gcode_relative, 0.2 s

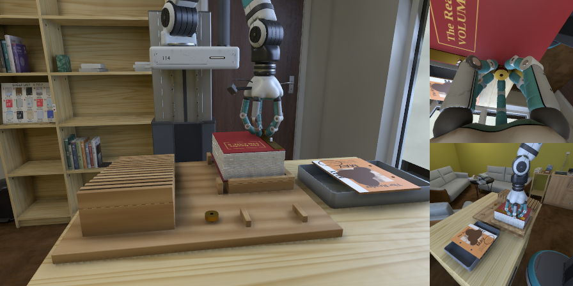R 461 228 132, -1 0 -100, -80 59 1, 32, tips 0 -24 147, 23 -8 147, 15 19 147, -14 20 147, -23 -7 147. Base. Camera 1215 17 303, -96 10 -26, 10 99 -1

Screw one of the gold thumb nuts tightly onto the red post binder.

G91 G1 X0.4 Y-0.2 Z-0.1 A-0.1 B-0.2 C22.8 S30.9
M100 (thumb) 0.0 2.0 0.0
M100 (index) -1.4 0.1 0.0
M100 (middle) -1.5 -1.4 0.0
M100 (ring) 1.0 -1.4 0.0
M100 (little) 1.2 -0.1 0.7
